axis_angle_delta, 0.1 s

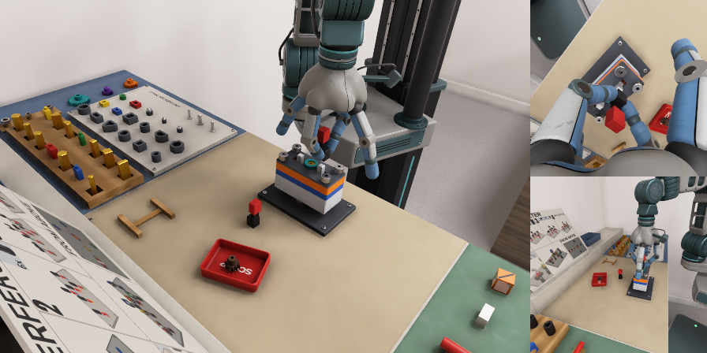R 356 345 144, 0 0 -100, 93 36 0, 12, tips 0 -15 156, 98 0 155, 0 16 157, -100 0 155. Base. Camera 740 841 537, -38 -71 -60, -89 45 3

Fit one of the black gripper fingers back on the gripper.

position: 0.0 -0.1 -0.5; rotation: -0.83 0.53 0.14 0.3; gripper: 0.0; thumb: 0.0 1.2 -0.6; index: 0.0 0.0 0.0; middle: 0.0 -2.0 -1.1; ring: 0.2 0.0 0.1
base: 0.0 0.0 0.0
